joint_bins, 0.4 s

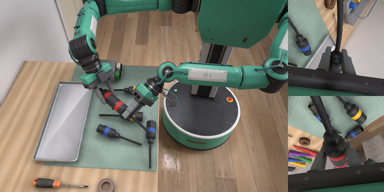R joints 77 75 -67 95 106 -76 138, 605 -448 190, 29 42 -86, -86 50 -4, 40. L joints 84 -16 -88 66 36 -52 155, 663 -355 187, 67 -53 -52, 46 -26 85, 22. Torso joints 570. Camera 1092 -197 891, -59 -14 -79, -22 97 0

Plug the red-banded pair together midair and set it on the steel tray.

130 126 128 128 124 124 131 69 130 134 126 133 128 127 130 0 128
